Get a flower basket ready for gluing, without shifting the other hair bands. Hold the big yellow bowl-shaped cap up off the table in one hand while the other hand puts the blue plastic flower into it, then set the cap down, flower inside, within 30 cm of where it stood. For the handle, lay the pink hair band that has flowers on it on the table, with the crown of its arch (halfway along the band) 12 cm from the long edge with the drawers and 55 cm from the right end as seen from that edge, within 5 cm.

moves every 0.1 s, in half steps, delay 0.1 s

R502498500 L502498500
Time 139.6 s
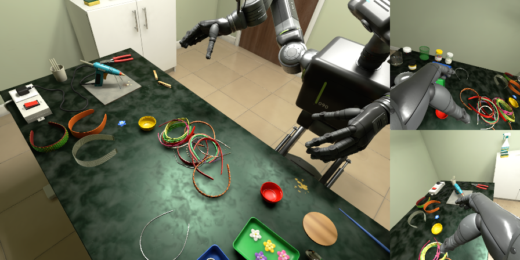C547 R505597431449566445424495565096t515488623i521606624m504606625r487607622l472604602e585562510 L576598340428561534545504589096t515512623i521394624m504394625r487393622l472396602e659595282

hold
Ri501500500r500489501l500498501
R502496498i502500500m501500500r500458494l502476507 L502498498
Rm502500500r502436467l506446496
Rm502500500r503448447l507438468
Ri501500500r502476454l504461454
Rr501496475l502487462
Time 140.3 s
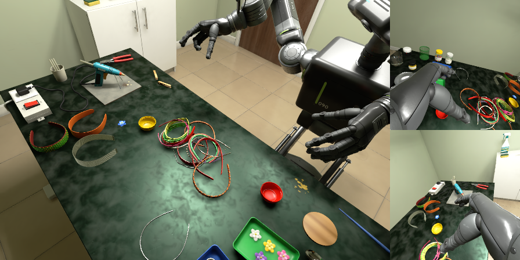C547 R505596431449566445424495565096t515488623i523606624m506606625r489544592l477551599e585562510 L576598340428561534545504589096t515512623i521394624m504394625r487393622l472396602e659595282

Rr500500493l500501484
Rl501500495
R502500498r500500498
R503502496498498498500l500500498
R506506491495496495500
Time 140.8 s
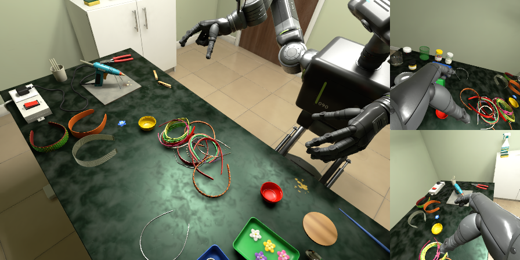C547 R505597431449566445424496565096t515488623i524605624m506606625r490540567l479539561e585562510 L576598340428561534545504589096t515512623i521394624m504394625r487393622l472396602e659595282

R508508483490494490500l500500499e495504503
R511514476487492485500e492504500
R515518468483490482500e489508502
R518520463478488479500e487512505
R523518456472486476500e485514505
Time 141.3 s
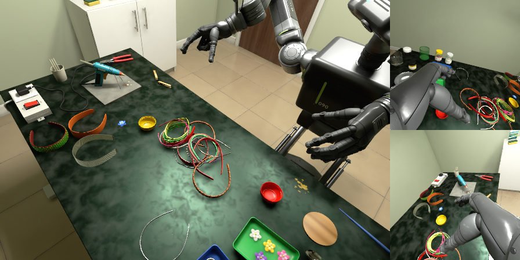C547 R507600426458565437421509561096t515488623i524605624m506606625r490540566l478539560e583564511 L576598340428561534545504589096t515512623i521394624m504394625r487393622l472396602e659595282

R527514448467484471500e482516507
R531510441462482468500e478518506
R534502435458482467500e476520505
R536490434454482466500e476522505
R536480432448482463500e473526505
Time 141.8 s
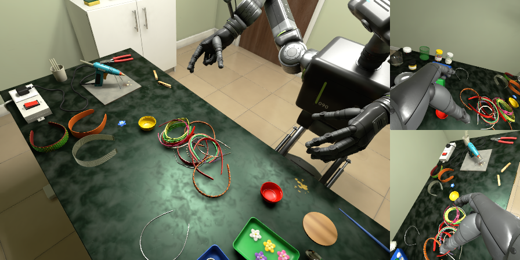C547 R515603411486548413421548539096t515488623i524605624m506606625r490540566l478539560e577568512 L576598340428561534545504589096t515512623i521394624m504394625r487393622l472396602e659595282

R532464435443484462500e473528505
R527452436437486460500e468530506
R518438442433490460500e467532503
R508426451429494457500e465532501
R493418464430500455500e465534501
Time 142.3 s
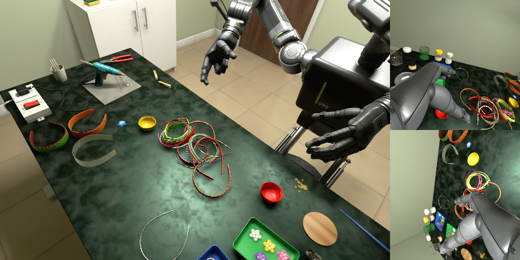C547 R522590394505498400442581495096t515488623i524605624m506606625r490540566l478539560e569575513 L576598340428561534545504589096t515512623i521394624m504394625r487393622l472396602e659595282

R476414477428506454500e465536499
R461416490428510453500e464538497
R442424502429516449500e462538494
R425436515434522445500e462538494
R408452528434526442500e461538492
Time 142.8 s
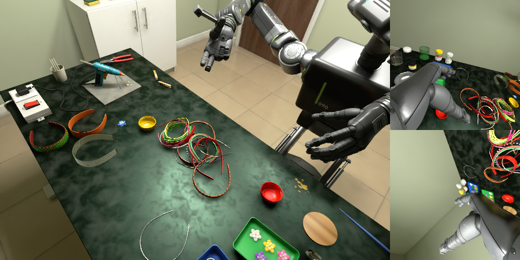C547 R512568392484442420474580446096t515488623i524605624m506606625r490540566l478539560e560584512 L576598340428561534545504589096t515512623i521394624m504394625r487393622l472396602e659595282

R399474536439530438500e463538490
R391498543446534434500e464536486
R386524548451538429500e462538484
R386544550454538425500e463538482
R393562552457538422500e463538480
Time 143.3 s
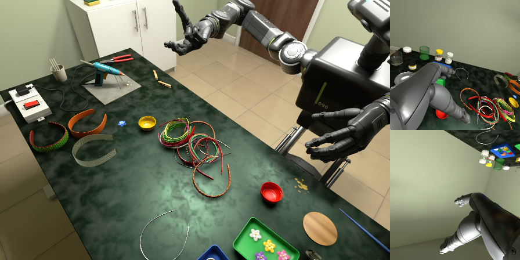C547 R485565402436435460492558419096t515488623i524605624m506606625r490540566l478539560e553591509 L576598340428561534545504589096t515512623i521394624m504394625r487393622l472396602e659595282

R402580549460536418500e464538478
R415590548462536415500e464536476
R430600545462534415500e464538474
R446606542461534412500
R462604535461532412500
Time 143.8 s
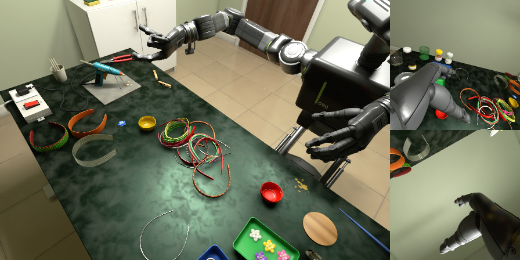C547 R460588416401489501495531405096t515488623i524605624m506606625r490540566l478539560e544601504 L576598340428561534545504589096t515512623i521394624m504394625r487393622l472396602e659595282

R480598529463530413500
R494590521464528415500
R507580514466526419500
R517570508467524424500
R524558503468522428500
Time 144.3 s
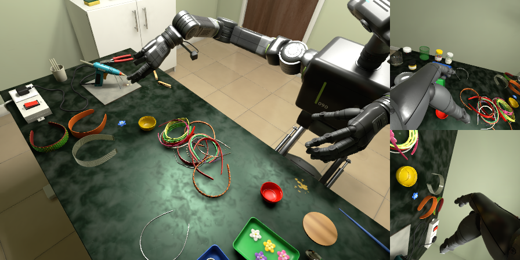C547 R455616423423562517484506402096t515488623i524605624m506606625r490540566l478539560e538608498 L576598340428561534545504589096t515512623i521394624m504394625r487393622l472396602e659595282

R527544499473518435500
R529534498476516440500
R529524496478512447500
R530516494481510453500
R526510493483508462500
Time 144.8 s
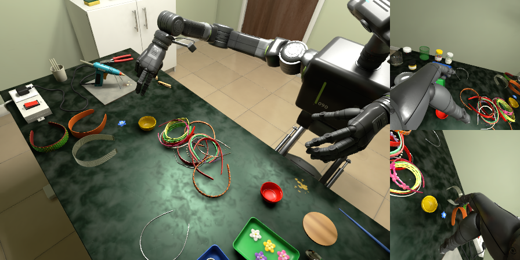C547 R463629423471595506469496405096t515488623i524605624m506606625r490540566l478539560e534612493 L576598340428561534545504589096t515512623i521394624m504394625r487393622l472396602e659595282

R522504494488506469500
R517502495491504476500
R513498497493504482500e497498495
R509498498496502489500
hold
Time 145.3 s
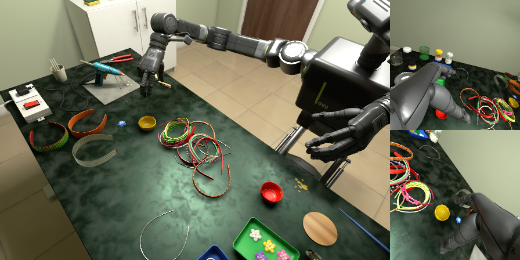C547 R468631421497600496463495407096t515488623i524605624m506606625r490540566l478539560e532613491 L576598340428561534545504589096t515512623i521394624m504394625r487393622l472396602e659595282

R504498501
hold
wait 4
R504494499
hold
hold
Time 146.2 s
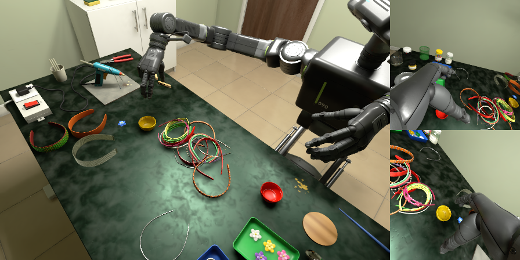C547 R469631421499600496463496407096t515488623i524605624m506606625r490540566l478539560e532613491 L576598340428561534545504589096t515512623i521394624m504394625r487393622l472396602e660595282

hold
R500506498498500502500t500503501i500494501m500497500
R499516494t500508501i500489501m500492500
R498522491496500501500t500512501i500486501m500488500
R498526489496500501500t500511501i500488500m500488500
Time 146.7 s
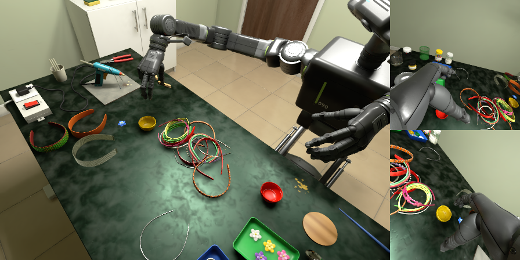C547 R469634420498600494463494407086t515495624i524595626m506599625r490540566l478539560e533613491 L576598340428561534545504589096t515512623i521394624m504394625r487393622l472396602e660595282

R496528489495500503500t500512500i500489500m500488500
R497530487495500503500t500512500i500489500m500488500
R497530487495500503500t500511500i500489500m500488500
R497530487495500503500t500511500i500489500m500488500
R496526489495500503500t500510500i500488500m500488500
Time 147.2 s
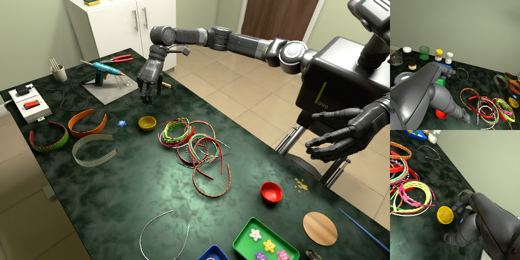C547 R467641417496599491463490408055t515511625i524579626m506582625r490540566l478539560e533614492 L576598340428561534545504589096t515512623i521394624m504394625r487393622l472396602e660595282

R498522491496500501500t500510500i500495500m500488500
R497520493496500501500t500509500i500494500m500495500
R497516493t500505500m500495500
R499514494498502502500t500504500
R501510494t500501500m500498500
